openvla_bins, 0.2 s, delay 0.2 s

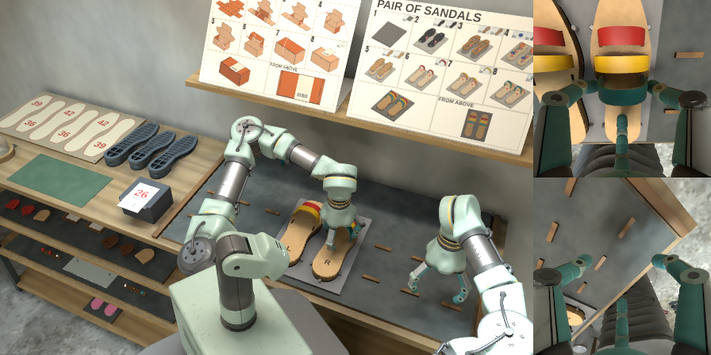R 409 256 1159, 2 76 65, -30 63 -72, 93, tips 0 -55 147, 48 28 147, -47 27 147. L 197 163 1341, 8 68 73, 99 -11 -1, 69, tips 0 46 146, 39 -22 147, -32 -19 146. Base. Camera 1076, -2 -76 -65

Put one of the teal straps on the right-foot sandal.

128 128 128 128 128 128 168 128 128 128 128 128 128 128 128 128 128 128 128 128 128 128 97 128 129 128 129 127 128 128 128 128 128 128 128
